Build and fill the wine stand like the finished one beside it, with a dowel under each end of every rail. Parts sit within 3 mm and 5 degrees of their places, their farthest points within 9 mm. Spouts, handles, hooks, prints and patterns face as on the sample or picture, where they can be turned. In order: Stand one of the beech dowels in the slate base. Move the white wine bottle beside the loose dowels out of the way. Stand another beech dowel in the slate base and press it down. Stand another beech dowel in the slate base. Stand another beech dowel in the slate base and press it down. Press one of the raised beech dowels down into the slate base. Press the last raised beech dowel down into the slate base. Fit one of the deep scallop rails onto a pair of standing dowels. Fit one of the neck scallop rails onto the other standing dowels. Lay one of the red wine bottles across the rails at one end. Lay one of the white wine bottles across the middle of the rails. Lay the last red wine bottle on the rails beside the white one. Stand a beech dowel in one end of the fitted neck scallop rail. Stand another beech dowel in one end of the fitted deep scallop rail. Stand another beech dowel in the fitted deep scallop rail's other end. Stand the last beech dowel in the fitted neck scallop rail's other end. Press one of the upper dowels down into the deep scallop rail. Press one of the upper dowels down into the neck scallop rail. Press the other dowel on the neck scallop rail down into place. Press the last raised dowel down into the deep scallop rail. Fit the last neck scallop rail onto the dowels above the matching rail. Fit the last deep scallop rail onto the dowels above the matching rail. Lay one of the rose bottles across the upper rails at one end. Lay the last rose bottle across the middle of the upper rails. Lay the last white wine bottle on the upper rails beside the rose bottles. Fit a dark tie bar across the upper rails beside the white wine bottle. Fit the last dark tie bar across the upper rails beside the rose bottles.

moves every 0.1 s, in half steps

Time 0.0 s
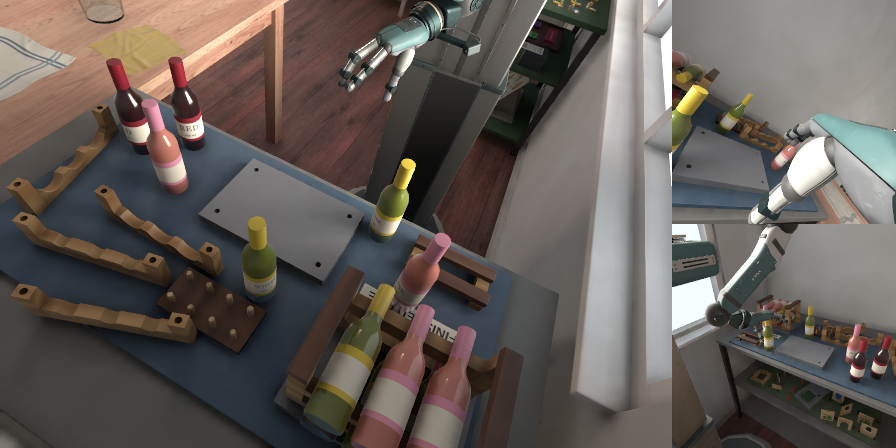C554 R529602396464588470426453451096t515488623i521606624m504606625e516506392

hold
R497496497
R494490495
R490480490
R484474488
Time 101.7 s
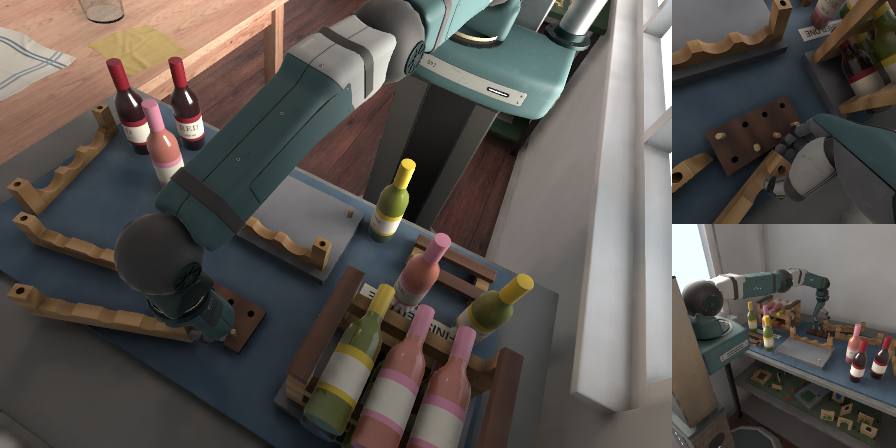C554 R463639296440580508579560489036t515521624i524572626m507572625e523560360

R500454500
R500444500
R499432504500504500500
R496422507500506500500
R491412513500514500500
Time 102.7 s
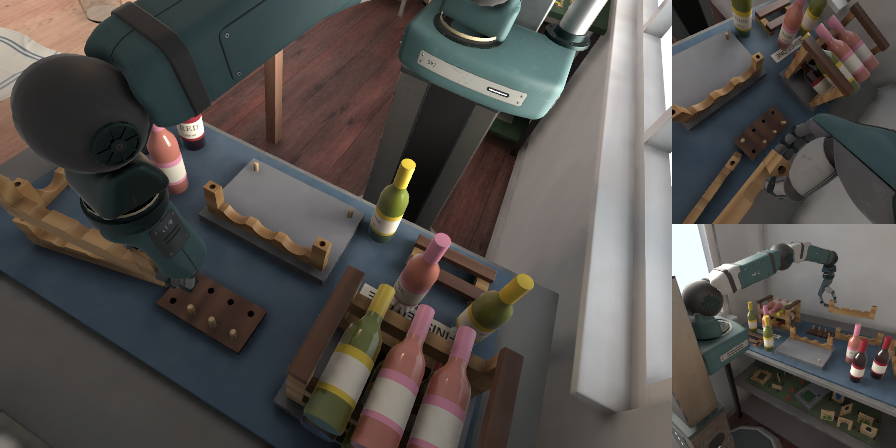C554 R458604305445580525572560466036t515522624i524572626m507572625e522536365

R476464538500540500500
R479464540500540500500
R484466543500540500500
R486466544500540500500
R489466544500540500500
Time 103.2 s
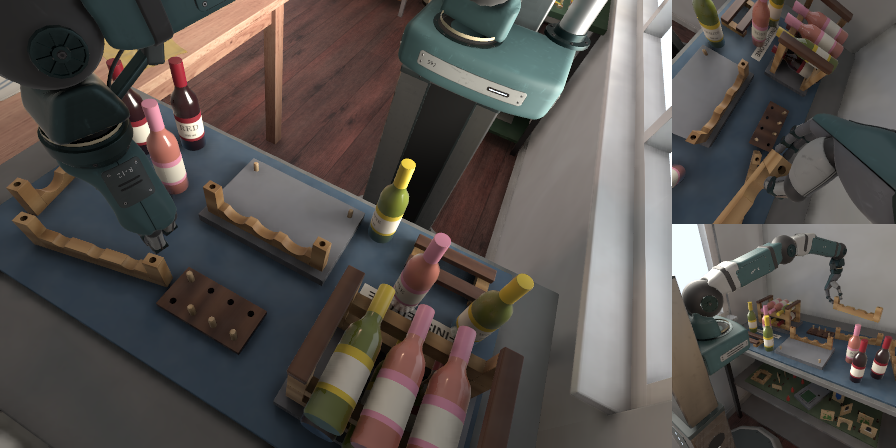C554 R453595316458580543556560443036t515522624i524572626m507572625e519529371

R490466546500540500500
R494466547500540500500
R497466550500540500500
R499466551500540500500
R500466552500540500500
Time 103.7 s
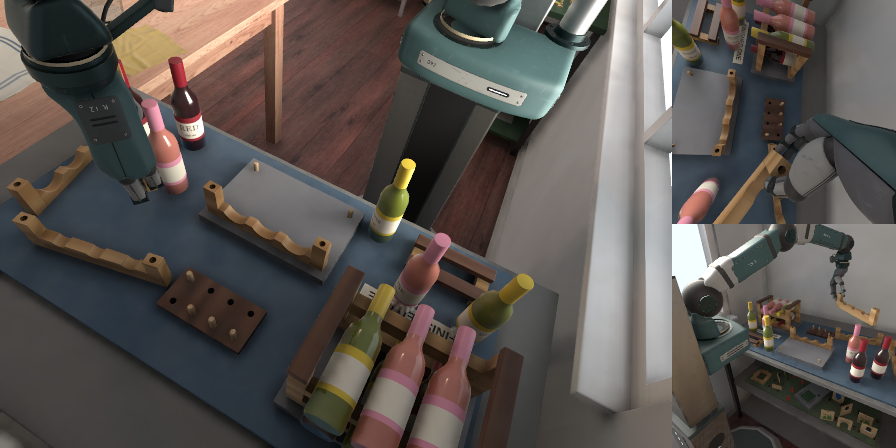C554 R452587329475580555533560427036t515522624i524572626m507572625e519517378

R502466554501540499500
R503466552501540499500
R505466554500540500500
R507466554500540500500
R510466556500540500500
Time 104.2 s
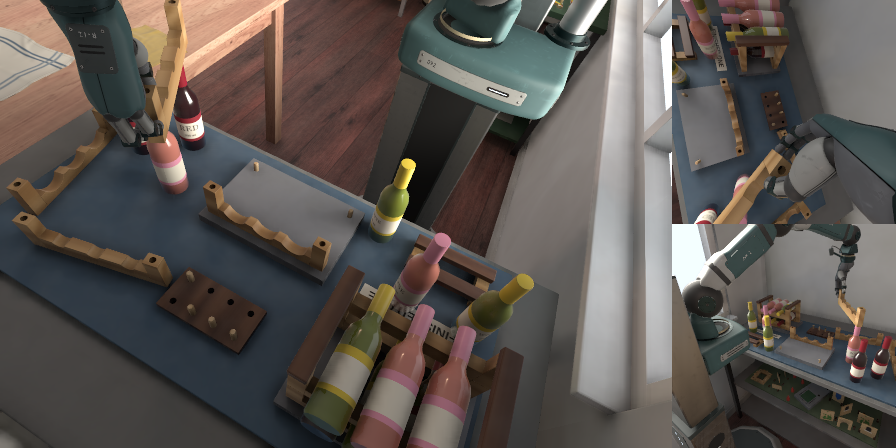C554 R454578343496580560505560420036t515522624i524572626m507572625e521506387

R512468555500540500500
R513468556500540500500
R517468555501540499500t501502500i499498499
R520466555501540499500
R524466556501540499500
